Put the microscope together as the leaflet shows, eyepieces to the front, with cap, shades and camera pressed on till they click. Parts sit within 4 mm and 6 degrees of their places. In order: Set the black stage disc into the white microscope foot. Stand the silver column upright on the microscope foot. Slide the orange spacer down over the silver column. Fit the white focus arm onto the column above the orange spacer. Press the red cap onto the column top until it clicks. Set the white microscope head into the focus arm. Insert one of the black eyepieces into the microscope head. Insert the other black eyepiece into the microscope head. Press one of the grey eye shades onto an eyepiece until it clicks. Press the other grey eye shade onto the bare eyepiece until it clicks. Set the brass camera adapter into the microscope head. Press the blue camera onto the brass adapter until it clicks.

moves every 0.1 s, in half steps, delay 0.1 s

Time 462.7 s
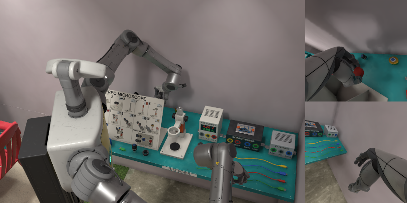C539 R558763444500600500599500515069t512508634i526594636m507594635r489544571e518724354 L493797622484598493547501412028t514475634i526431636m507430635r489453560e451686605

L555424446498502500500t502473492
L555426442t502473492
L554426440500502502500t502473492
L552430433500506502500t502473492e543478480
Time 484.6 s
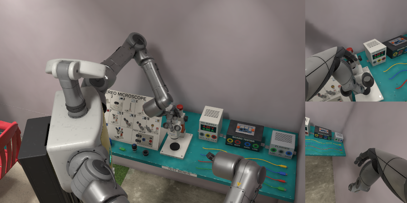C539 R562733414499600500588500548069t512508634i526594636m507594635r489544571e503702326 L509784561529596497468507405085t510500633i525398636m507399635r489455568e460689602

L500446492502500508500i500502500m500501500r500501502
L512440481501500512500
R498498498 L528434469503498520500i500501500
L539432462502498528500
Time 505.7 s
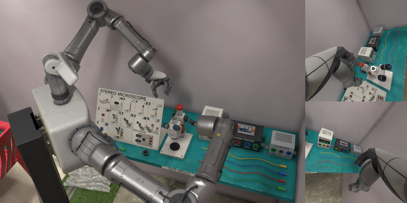C539 R553750479499600500578501563069t512508634i526594636m507594635r489544571e502710382 L493742567499600500413499451042t514479634i526421635m506420636r489457571e418650615

R497538501e503552506 L497538501e517548493
R497538501e505550507 L497538501e517546493
R495538502e503550506 L496540503e517546493
R495538502e504550505 L495540502e517546493
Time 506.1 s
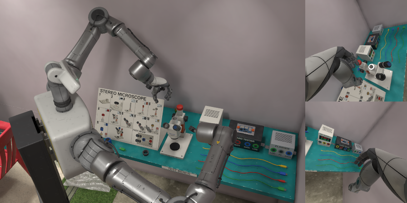C539 R553759478499600500578501563069t512508634i526594636m507594635r489544571e502719382 L493751567499600500413499451042t514479634i526421635m506420636r489457571e419659615

R496538503e503550506 L496540500e517548493
R497534501e505550507 L496536500e515546492
R497522501e505542507 L497524501e511538492
R496508500
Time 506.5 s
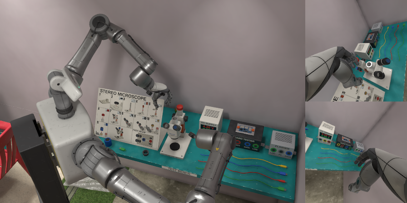C539 R553767479499600500578501563069t512508634i526594636m507594635r489544571e503727382 L493759567499600500413499451042t514479634i526421635m506420636r489457571e418668615

hold
hold
hold
hold
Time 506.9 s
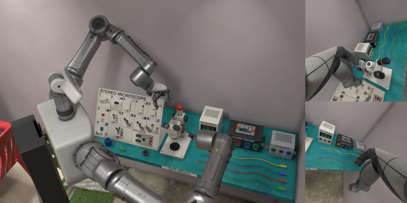C539 R553768478499600500578501563069t512508634i526594636m507594635r489544571e503729382 L493759567499600500413499451042t514479634i526421635m506420636r489457571e418670615

L493504519501492498500t500502500i500498500m501498499
L489504539499484497500t499505500i500494500m501495499
L483502559497474496500t499506500i500493500m500493500
L482502574498468495500t499505500
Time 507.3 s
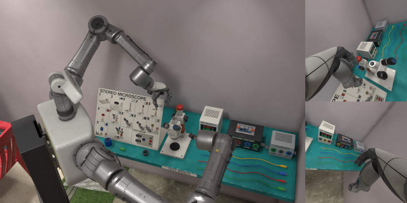C539 R553768478499600500578501563069t512508634i526594636m507594635r489544571e503729382 L492760573500600500417500444048t513481634i526417635m507417635r489457571e416670617

L482504578501464494500
L482506578501464494500
L482506578500464496500e493508510
L481504580500464496500
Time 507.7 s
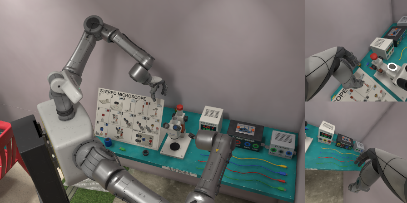C539 R553768478499600500578501563069t512508634i526594636m507594635r489544571e503729382 L489761589505600499435502424055t513485634i526413635m506413635r489457571e409672622

L481508580500462496500
L480514578501462494500
L483520572501464494500
L485528569500464496500
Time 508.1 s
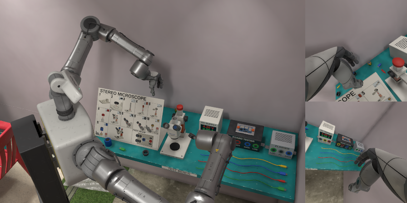C539 R553768478499600500578501563069t512508634i526594636m507594635r489544571e502729382 L486763606509600501459504409055t513485634i526413635m506413635r489457571e403674626

L485538564500464496500
L484544562501464494500e530526502
L486550558501464494500
L486556553500464496500
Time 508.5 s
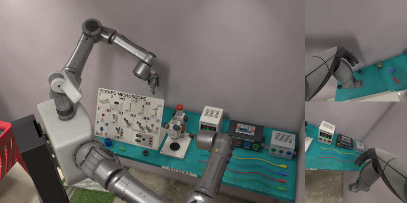C539 R553768478499600500578501563069t512508634i526594636m507594635r489544571e502729382 L483771621512599503485505401055t513485634i526413635m506413635r489457571e403679628

L487560552500464496500
L486562553499464493500
L486562553499464493500
L486560553501464494500
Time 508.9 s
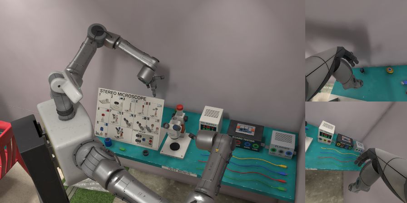C539 R553768478499600500578501563069t512508634i526594636m507594635r489544571e502729382 L481785632515599506513504401055t513485634i526413635m506413635r489457571e407687631

L487560552501464494500
L487560552500464496500
L487560552498464495500
L487560552499464493500e536550496
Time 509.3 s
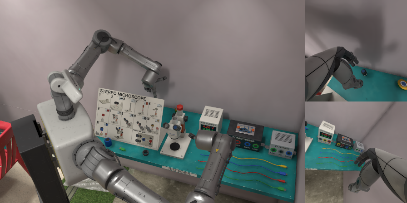C539 R553768478499600500578501563069t512508634i526594636m507594635r489544571e502729382 L479798644516598510540503408055t513485634i526413635m506413635r489457571e411697633

L488560550501466494500
L489558544500470496500
L490552528500480496500
L493544514501490498500
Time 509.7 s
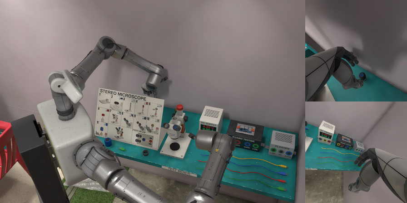C539 R553768478499600500578501563069t512508634i526594636m507594635r489544571e502729382 L477811654517598513561500420055t513485634i526413635m506413635r489457571e415707633

L495532504
L497522501
L498514499
L497508501
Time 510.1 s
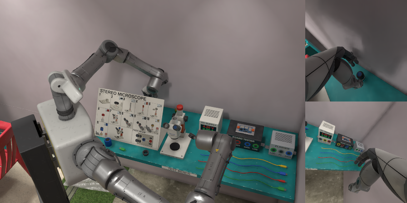C539 R553768478499600500578501563069t512508634i526594636m507594635r489544571e502729382 L477817655517598514563500422055t513485634i526413635m506413635r489457571e417713633

L496504503
hold
hold
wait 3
L498500499
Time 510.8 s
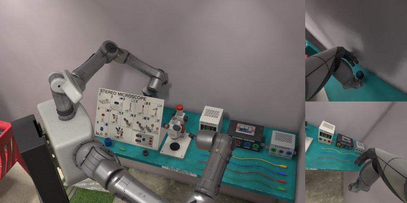C539 R553768478499600500578501563069t512508634i526594636m507594635r489544571e502729382 L477818655517597514563500422055t513485634i526413635m506413635r489457571e417714633

hold
L498500499
hold
hold
L496514500t501497500i500502500m500502500
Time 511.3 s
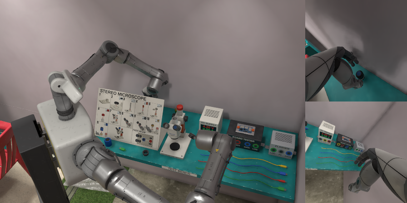C539 R553768478499600500578501563069t512508634i526594636m507594635r489544571e502729382 L477818655517597514563500422055t513485634i526413635m506413635r489457571e417714633

L495528502499500497500t501494500i500505500m500505500
L495534502t501494500
L496534500i500505500m500505500
L496530500t501496500i500505500m500505500
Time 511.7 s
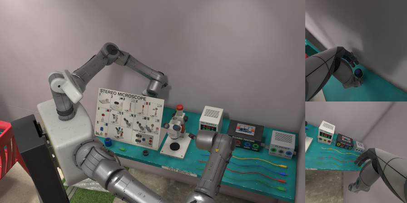C539 R553768478499600500578501563069t512508634i526594636m507594635r489544571e502729382 L477824655518597514563499422046t514480634i526418635m506418635r489457571e418717633

L496522500m500505500
L497512501t501497500i500504500m500505500
Lt501497500i500504500m500505500
Lt501496500i500504500m500505500
